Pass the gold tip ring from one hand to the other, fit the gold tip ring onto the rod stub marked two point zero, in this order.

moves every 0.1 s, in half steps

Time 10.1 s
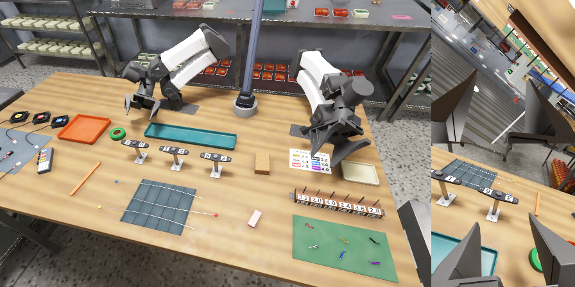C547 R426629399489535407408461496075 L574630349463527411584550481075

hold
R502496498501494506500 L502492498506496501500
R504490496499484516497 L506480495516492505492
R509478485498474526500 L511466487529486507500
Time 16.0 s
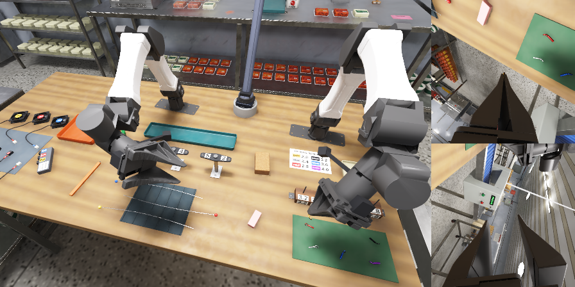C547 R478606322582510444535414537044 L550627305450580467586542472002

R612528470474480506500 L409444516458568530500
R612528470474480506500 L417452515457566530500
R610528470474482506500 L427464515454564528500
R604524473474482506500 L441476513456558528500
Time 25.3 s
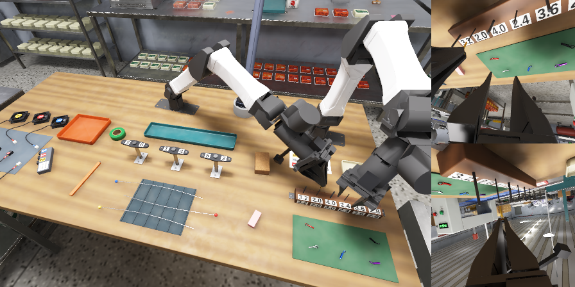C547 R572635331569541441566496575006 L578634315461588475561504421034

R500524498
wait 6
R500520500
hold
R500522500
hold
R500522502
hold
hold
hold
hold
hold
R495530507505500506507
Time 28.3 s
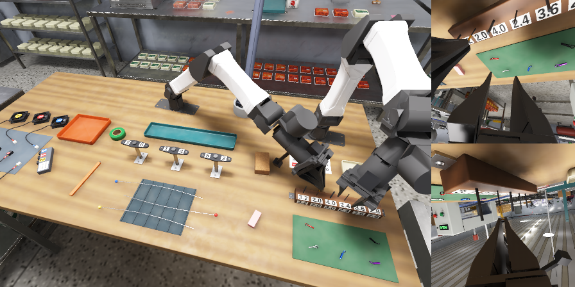C547 R572640332569541441566496575006 L578634315461588475561504421034

R452644544
R465614535526500526500
R476580522518500517500
R491544513509500509500
R498516500502500502500
R500510498500500500500
hold
R500510500
hold
R500510498500500500514
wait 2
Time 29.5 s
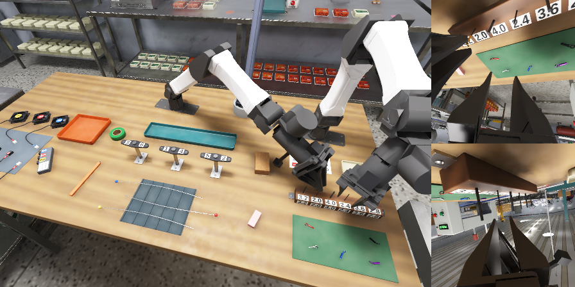C547 R572639331569540440567496575020 L578634315461588475561504421034

R502510502502500500500
R500508502502500500510 L500500500
R493496511 L503490494
R484484520500500500504 L505480490
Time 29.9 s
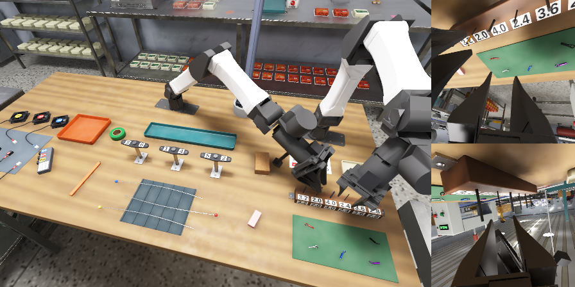C547 R572639332570540440566496575034 L578633315461589475561505421034

R466466529 L507470485
R459444536498500500520 L509466483500500500521
R454424544 L511466483
R450414543498500498521 L511468483500500500535
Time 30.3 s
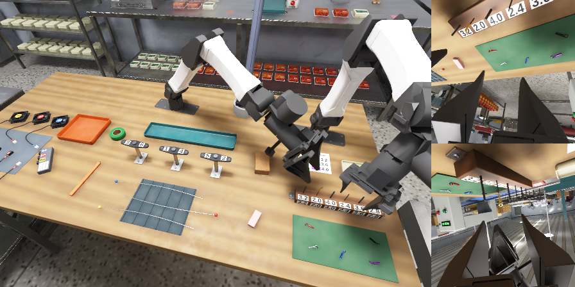C547 R565630338569540440567496575065 L579627312461589475561504421065

R457422538 L511470485
R466442527 L511470485
R477468516 L507478489
L503488494
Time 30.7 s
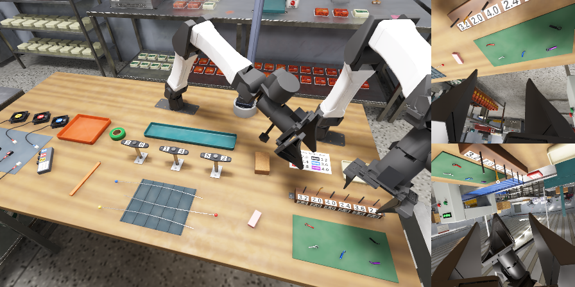C547 R560621343569540440567496574075 L581623310461589475561504421075

R492498505
hold
hold
hold
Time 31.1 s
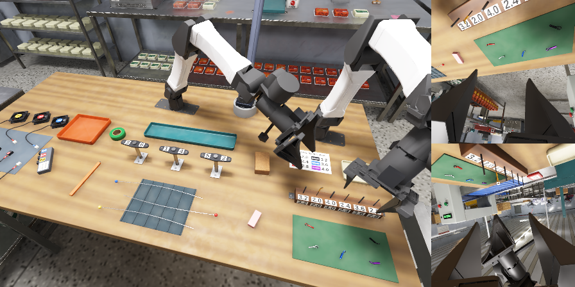C547 R560621343569540440567496574075 L581623310461589475561504421075

hold
hold
hold
hold
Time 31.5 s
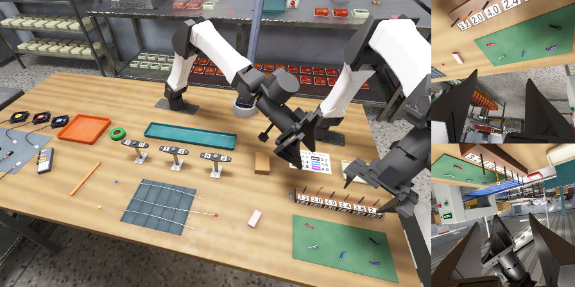C547 R560621343569540440567496574075 L581623310461589475561504421075

hold
hold
hold
hold
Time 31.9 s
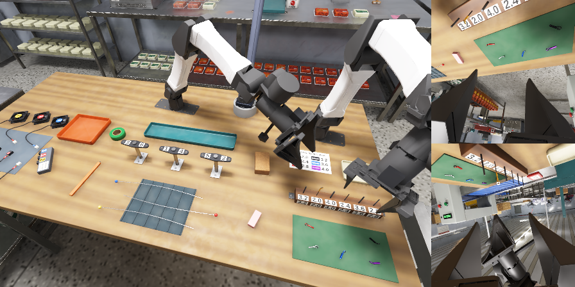C547 R560621343569540440567496574075 L581623310461589475561504421075

done
